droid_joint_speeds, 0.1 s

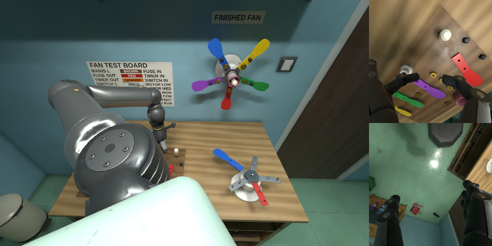R joints -39 143 49 101 -77 37 54, 522 -269 453, 0 0 -100, 0 100 0, 126, tips 0 -75 145, 23 74 147, 0 74 147, -23 74 147. L joints 101 112 -124 100 -67 -10 172, 220 632 106, -1 2 -100, 7 -100 -2, 42, tips 0 31 129, 23 -102 129, 0 -29 131, -23 -102 129. Torso joints 873. Base. Head 64 42. Camera 90 77 786, 32 66 -68, 90 -44 0

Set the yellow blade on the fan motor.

[-0.01, 0.00, 0.00, -0.01, 0.00, 0.00, 0.00, 0.00, 0.000, 0.000, 0.000, 0.000, 0.000, 0.000, 0.000, 0.000, 0.000, 0.000, 0.000, 0.000, 0.14, 0.57, 0.02, -0.39, -0.01, -0.06, 0.02, 0.67, 0.000, 0.000, 0.000, 0.000, 0.000, 0.000, 0.000, 0.000, 0.000, 0.000, 0.000, 0.000, 0.002, 0.000, 0.000, 0.00, 0.00, 0.00]
